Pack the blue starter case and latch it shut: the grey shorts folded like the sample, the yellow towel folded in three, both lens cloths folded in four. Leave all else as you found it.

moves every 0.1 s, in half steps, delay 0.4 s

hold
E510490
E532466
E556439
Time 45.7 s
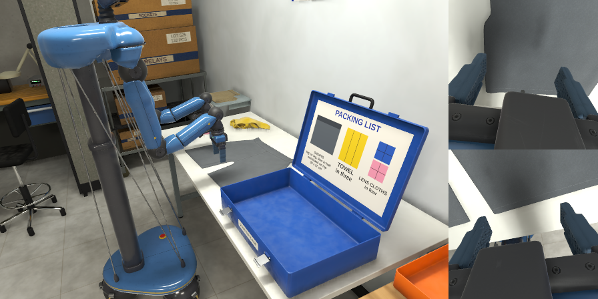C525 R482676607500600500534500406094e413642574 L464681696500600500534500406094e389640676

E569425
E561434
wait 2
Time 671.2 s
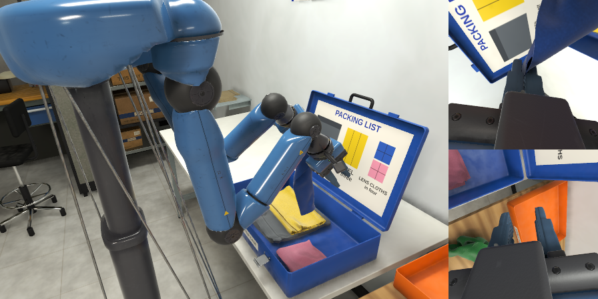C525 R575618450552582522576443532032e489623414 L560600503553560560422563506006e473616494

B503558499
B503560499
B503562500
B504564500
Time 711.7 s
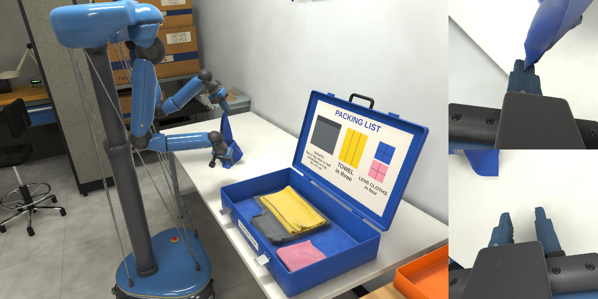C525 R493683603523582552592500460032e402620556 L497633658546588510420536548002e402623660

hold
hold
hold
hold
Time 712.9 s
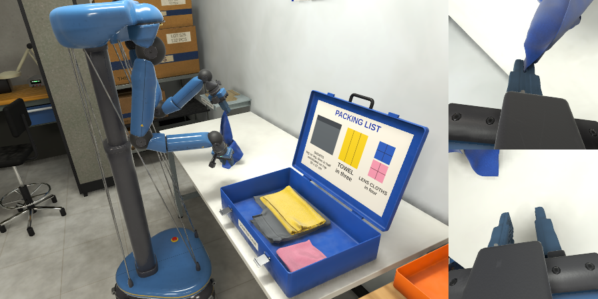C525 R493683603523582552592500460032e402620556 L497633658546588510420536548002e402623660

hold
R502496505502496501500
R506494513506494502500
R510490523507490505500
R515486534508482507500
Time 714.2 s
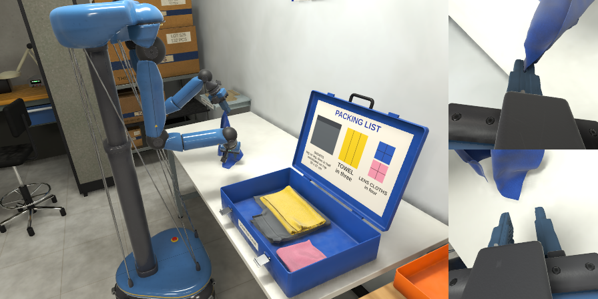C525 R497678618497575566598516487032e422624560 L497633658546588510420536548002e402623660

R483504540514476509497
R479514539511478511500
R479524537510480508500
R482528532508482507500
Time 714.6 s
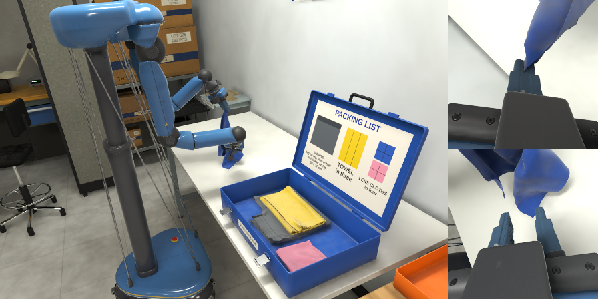C525 R495677628478567570597524508029e433624563 L497633658546588510420536548002e402623660

R488524521506488507500
R491514512503494503500
R496506505
hold
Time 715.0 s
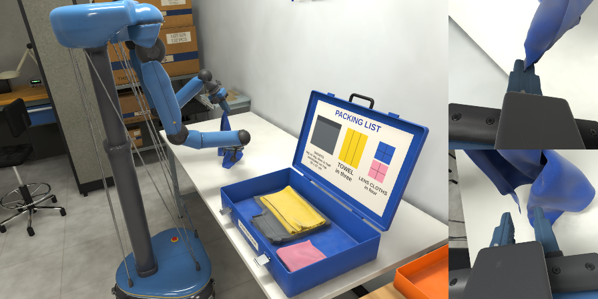C525 R491682636462560570592529525029e442622567 L497633658546588510420536548002e402623660

R500500500
hold
hold
R497502501
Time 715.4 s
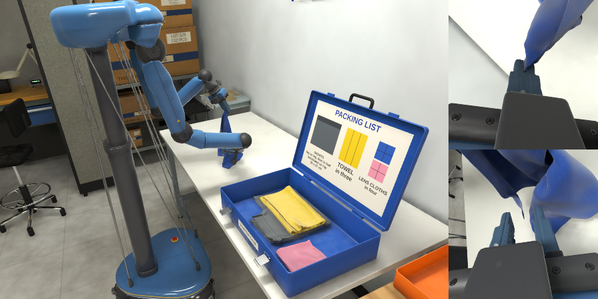C525 R490684638459558570591530528029e444622568 L497633658546588510420536548002e402623660

R496504505
R492508510
R491510514500498500496
R487514517
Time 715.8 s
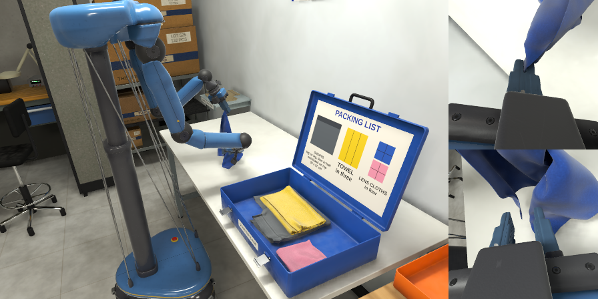C525 R490684638459558570591530528029e444622568 L497633658546588510420536548002e402623660

R488514519500500500495
R487514517
R488512515
R492510510
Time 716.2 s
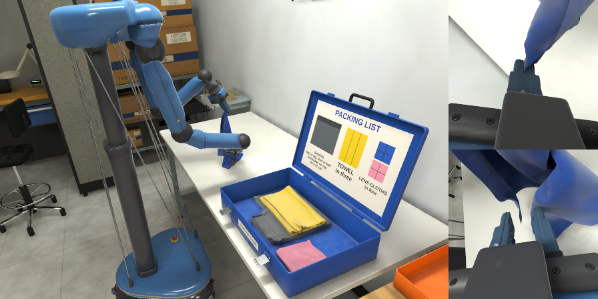C525 R487687641459559570591530529029e444622569 L497633658546588510420536548002e402623660

R496506505
hold
R497500501
hold
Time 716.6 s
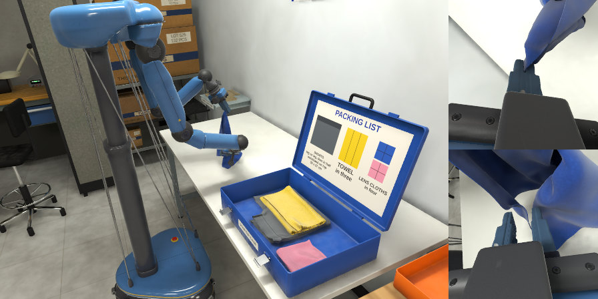C525 R485689644458558570591530529024e444622570 L497633658546588510420536548002e402623660

hold
hold
hold
hold
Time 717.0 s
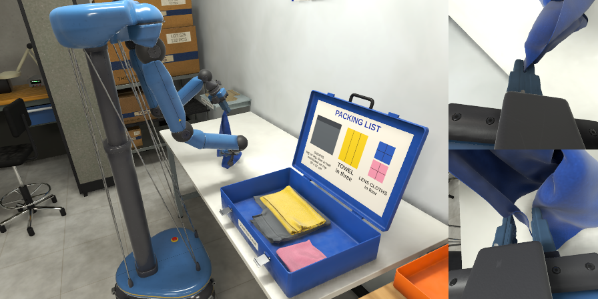C525 R485690645459558570591530529024e445622570 L497633658546588510420536548002e402623660

hold
hold
hold
hold
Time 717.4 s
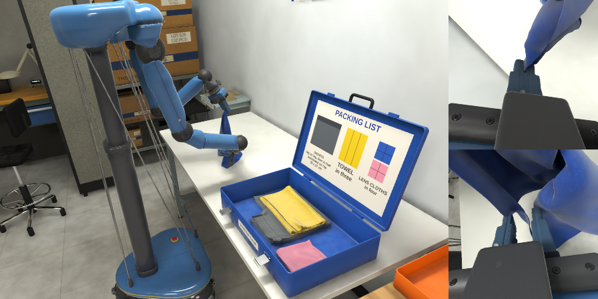C525 R485690644459558570591530529024e444622570 L497633658546588510420536548002e402623660

hold
hold
hold
hold
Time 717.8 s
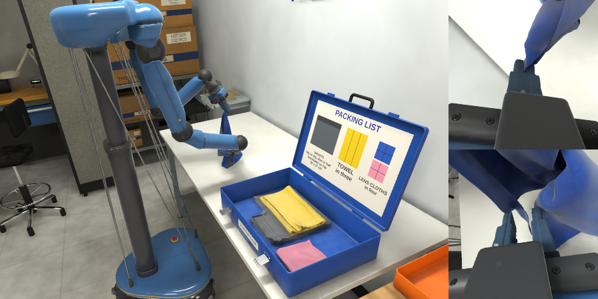C525 R485690644459558570591530529024e444622570 L497633658546588510420536548002e402623660

hold
hold
hold
hold
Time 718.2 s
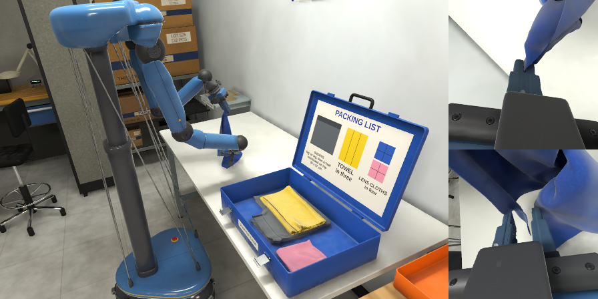C525 R485690644459558570591530529024e444622570 L497633658546588510420536548002e402623660

R500500500500500500494
hold
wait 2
R500498500500500500495
hold
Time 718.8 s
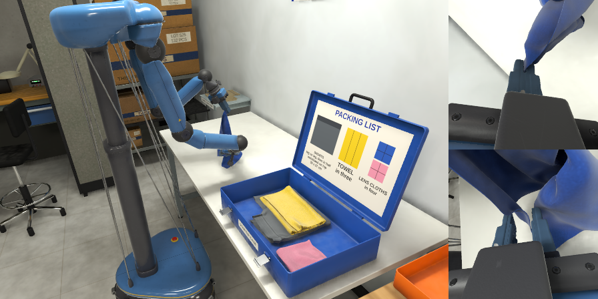C525 R485690644459558570591530529019e445622570 L497633658546588510420536548002e402623660

hold
R500500500500500500496
hold
hold
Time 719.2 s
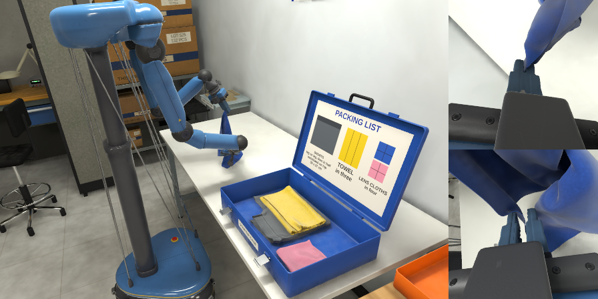C525 R485690645459558570591530529013e445622570 L497633658546588510420536548002e402623660

hold
hold
hold
R498500499500500500503
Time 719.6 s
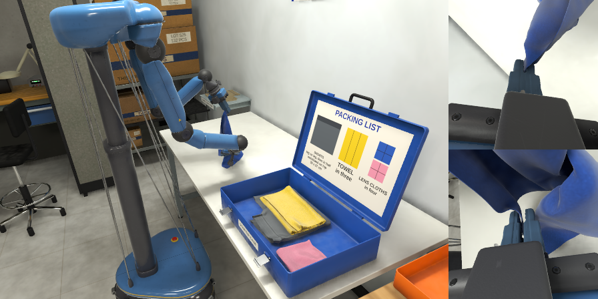C525 R485690645459558570591530529008e445622570 L497633658546588510420536548002e402623660

R498500499500500500497
hold
hold
R500500500500500500496
hold
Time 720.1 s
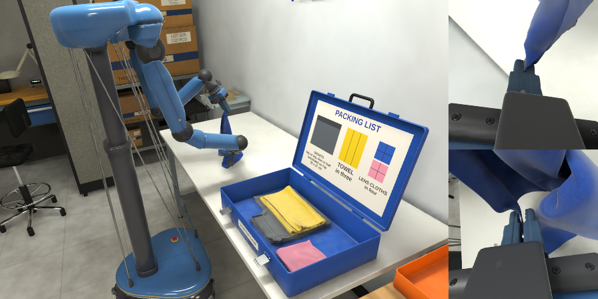C525 R485690644459558570591530529008e444622570 L497633658546588510420536548002e402623660

hold
hold
R500498500500500500495
hold
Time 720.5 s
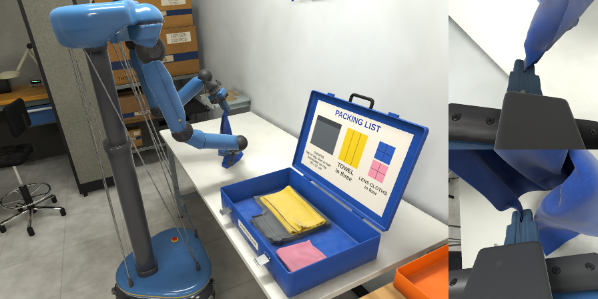C525 R485690644459558570591530529002e445622570 L497633658546588510420536548002e402623660

hold
hold
hold
hold
hold
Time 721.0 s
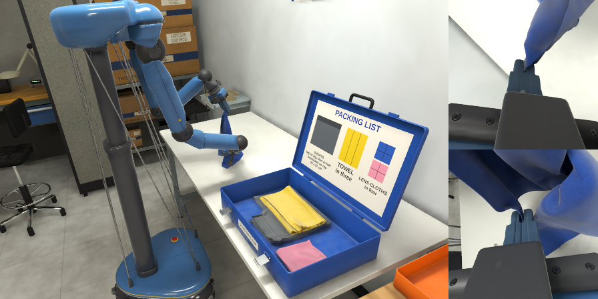C525 R485690645459558570591530529004e445622570 L497633658546588510420536548002e402623660

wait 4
R500498496499502497500 L502500501
R501494492497504497500 L505500504
R501490485492508493500 L509498505498500499500
R501484479487510489500 L512498507496500499500
R500480472485514488500 L514500508496500500500
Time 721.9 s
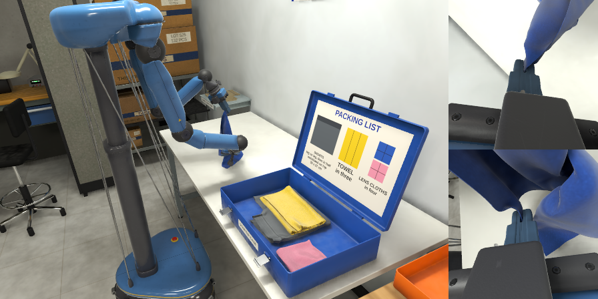C525 R485690644459559570591530528002e444622570 L497633658546588510420536548002e402623660

R501476470483516487500 L516500508496500500500
R503474469482516485500 L519498507496498499500
R505472470482514485500 L518498509496498499500
R503470469483514487500 L516500508
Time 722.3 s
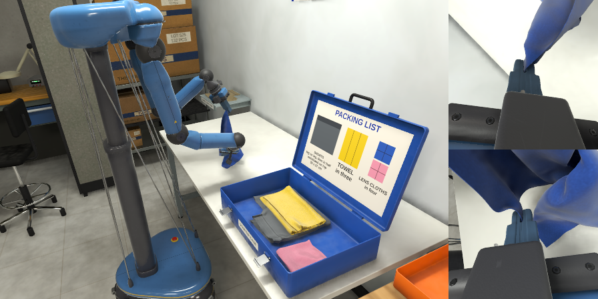C525 R485687641467566568594526520002e435623565 L499633660546588509420537548002e404622660

R501466468483514487500 L518498509496500500500
R501464470483514487500 L518498509496500500500
R502462471483514487500 L516500508496500499500
R504460472483514487500 L514500508496500499500
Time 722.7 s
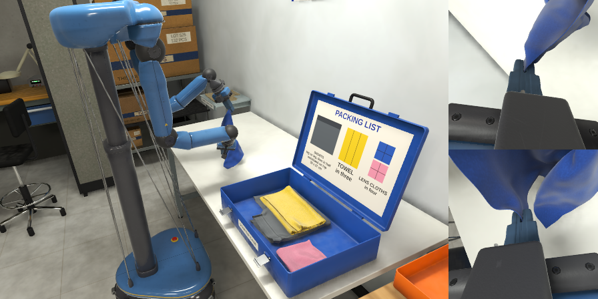C525 R486682634481576562598518507002e427624561 L502633661546588507420538546002e407622661

R504460472483514487500 L516498508
R507460475484514485500 L517498506496498499500
R509458478483514487500 L517500506496498500500
R510456480483514487500 L516500508496500500500
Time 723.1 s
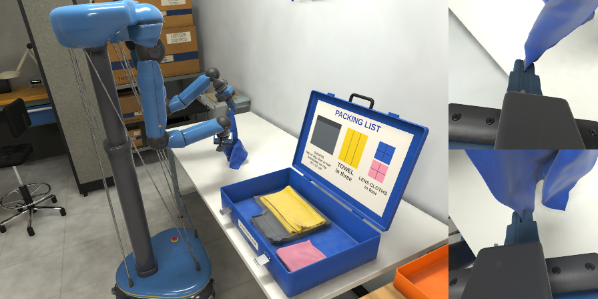C525 R486674627496585553600508495002e419623557 L506633663546589504420540545002e410621661

R512456481483514487500 L515498510496500499500
R511456483485514488500 L514500508496500499500
R509454482485514488500 L514500508496500500500
R508454484483514487500 L516498508
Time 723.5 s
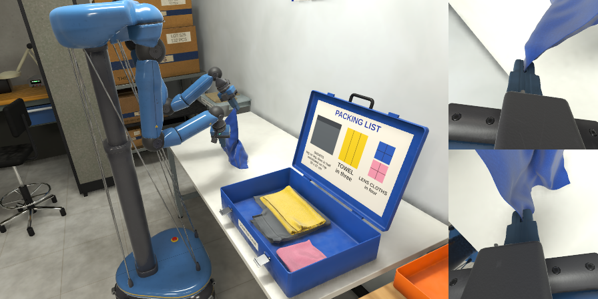C525 R488664622510590542599496484002e416623554 L510633665546589502420541543002e413620662

R509454486483514487500 L516498508496498499500
R511454489482514487500 L516500508496498499500
R512454490482516485500 L518500509496500500500
R515454493482516485500 L518498509496500500500
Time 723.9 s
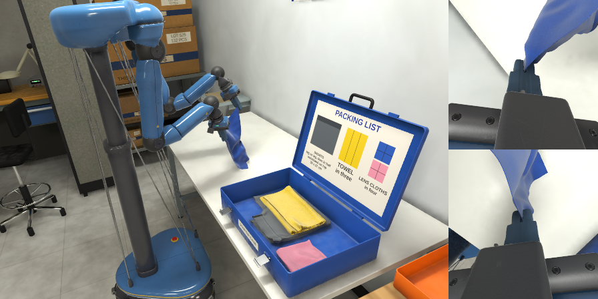C525 R490653617524593527595483473002e417623553 L514633667546589499420542542002e417619663

R517454494482514487500 L518498509496500499500
R517458496483514487500 L516500508496500499500
R513464499485512488500 L514500508
R509476499490508492500 L509500505498500499500
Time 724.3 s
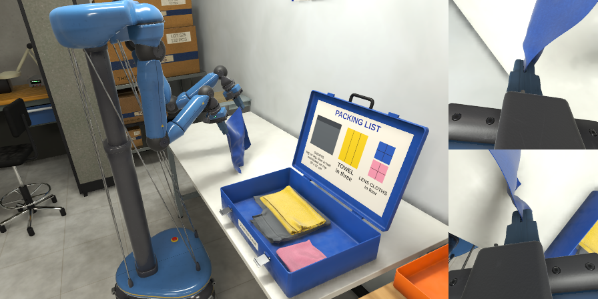C525 R493643614537592511589469466002e422624556 L518633669546589496419544540002e420618665

R507484498493506495500 L506498502
hold
hold
hold
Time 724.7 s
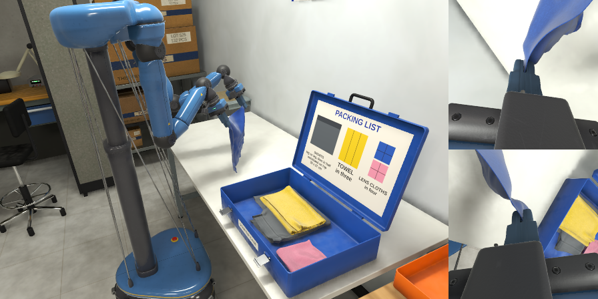C525 R496634614546589497582457462002e428624562 L521633671547588494420545539002e423617666

hold
hold
hold
hold
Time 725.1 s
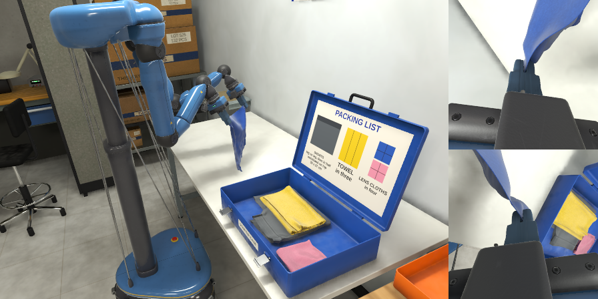C525 R497633614547588494580455461002e428624563 L522633671547588494420545539002e423616666

hold
hold
hold
hold
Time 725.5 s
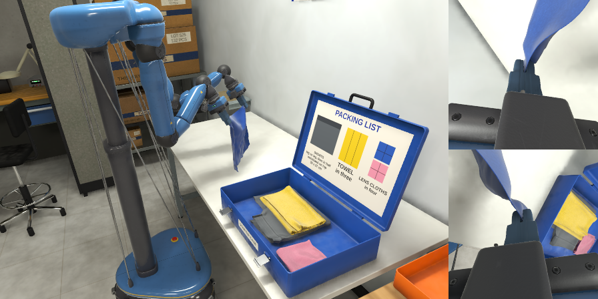C525 R497633614547588494580455461002e428624563 L522633671547588494420545539002e423616666

hold
hold
hold
hold
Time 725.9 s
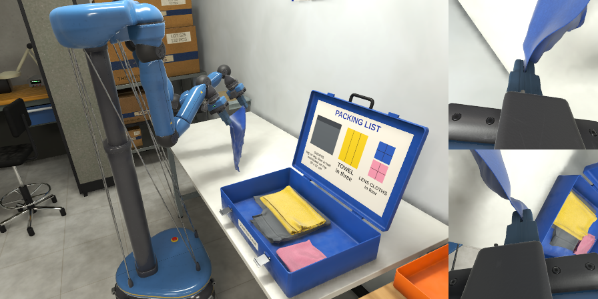C525 R497633614547588494580455461002e428624563 L522633671547588494420545539002e423616666

hold
hold
hold
hold
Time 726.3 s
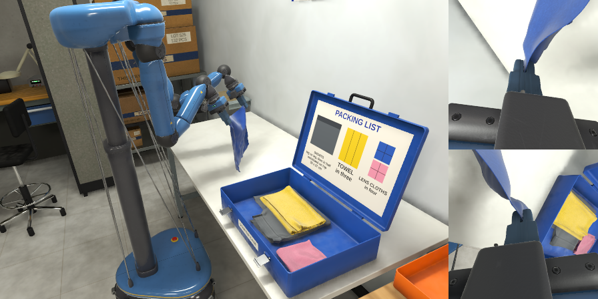C525 R497633614547588494580455461002e428624563 L522633671547588494420545539002e423616666

hold
hold
hold
hold
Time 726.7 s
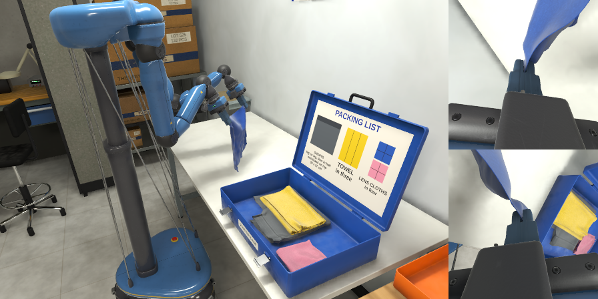C525 R497633614547588494580455461002e428624563 L522633671547588494420545539002e423616666

hold
hold
hold
hold
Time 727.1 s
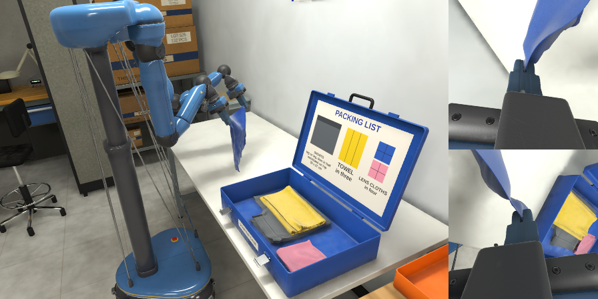C525 R497633614547588494580455461002e428624563 L522633671547588494420545539002e423616666

hold
hold
hold
hold
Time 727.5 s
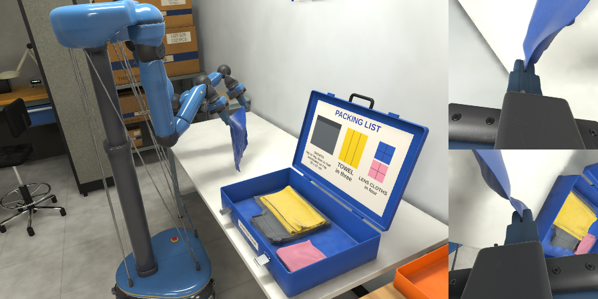C525 R497633614547588494580455461002e428624563 L522633671547588494420545539002e423616666

hold
hold
hold
hold
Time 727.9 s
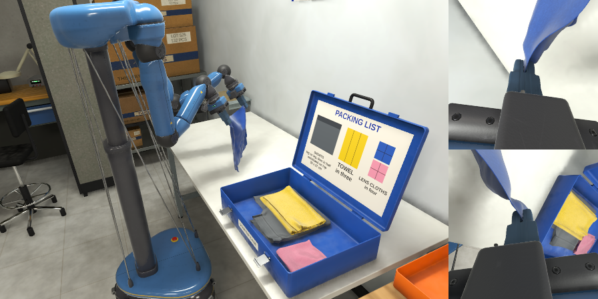C525 R497633614547588494580455461002e428624563 L522633671547588494420545539002e423616666

hold
R497500501 L497500503
R492500503 L492500503
R483500506 L485500507
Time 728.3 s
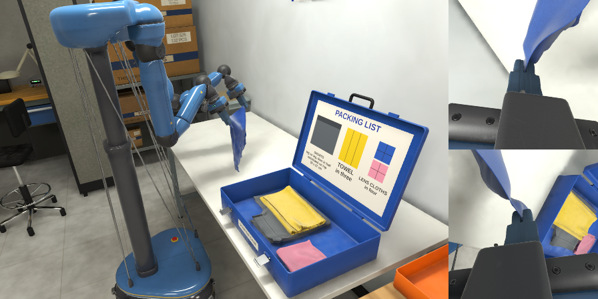C525 R497633614547588494580455461002e428624563 L522633671547588494420545539002e423616666

R477500509 L479500511499498502500
R473502509 L473502513
R469502509 L471504515
R466502511 L470502517
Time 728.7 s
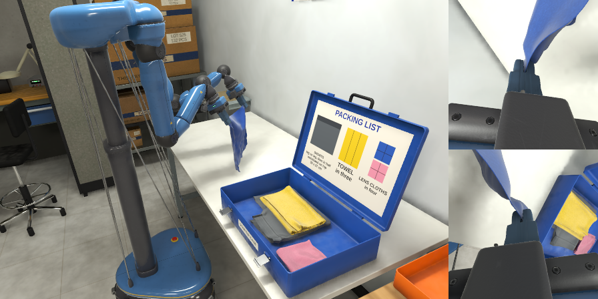C525 R496633614547588494580455461002e428624563 L521633672547588494420545539002e422617666

R468502511 L470502517
R472502511 L475502514
R476502508 L478502513
R483502504 L484502509
